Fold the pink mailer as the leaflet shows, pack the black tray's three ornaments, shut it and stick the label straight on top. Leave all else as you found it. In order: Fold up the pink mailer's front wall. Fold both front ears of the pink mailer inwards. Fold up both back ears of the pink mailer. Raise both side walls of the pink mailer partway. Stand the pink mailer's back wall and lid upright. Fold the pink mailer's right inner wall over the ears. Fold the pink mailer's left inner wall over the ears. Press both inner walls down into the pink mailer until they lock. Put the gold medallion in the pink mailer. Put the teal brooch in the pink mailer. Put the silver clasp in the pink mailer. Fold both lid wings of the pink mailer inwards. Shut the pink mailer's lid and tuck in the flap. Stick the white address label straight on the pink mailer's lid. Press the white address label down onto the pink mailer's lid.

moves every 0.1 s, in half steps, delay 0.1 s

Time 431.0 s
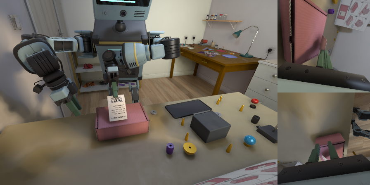C530 R437584361530595508475500597028e372530417 L470579379520557421514418444000e534532425

R572500517 L499526506500498500500
R586502520 L497528510
R592504523 L496528512e489502499
R587510523 L496526512e488484501
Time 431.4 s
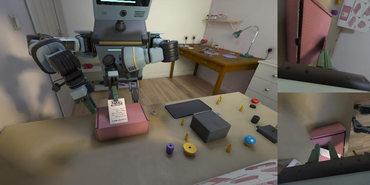C530 R455584366530595508475500597028e382530414 L469585381521557421514418444000e533535424

R578516520 L496526512e491492500
R566522516 L499528511
R559524513 L497528510
R545518510 L498524508
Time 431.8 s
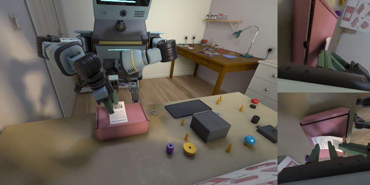C530 R470589370530595508475500597028e392531412 L469591383521557421514418444000e530535424

R529512509 L498524508
R513506505 L498514504
hold
L500502500
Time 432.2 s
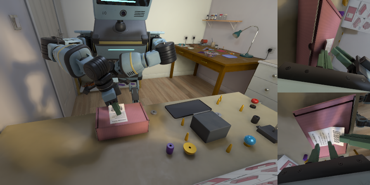C530 R474590371530595508475500597028e395532411 L469594384521557421514418445000e530537424

hold
hold
R500510500
R500520500
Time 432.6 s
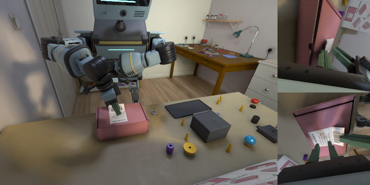C530 R474591371530595508475500597028e395532411 L469594384521557421514418445000e530537424

R500526500
R501524498
R500524500
R500522500 L500502500502500501510
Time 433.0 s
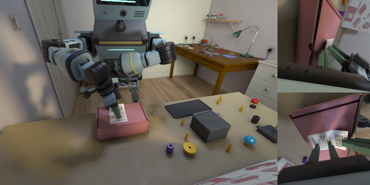C530 R474596371530595508475500597028e395535411 L469594384521557421514418445000e530537424

L500500500502500501508
L500498500501500503512
L500496500
L499494502500500500500
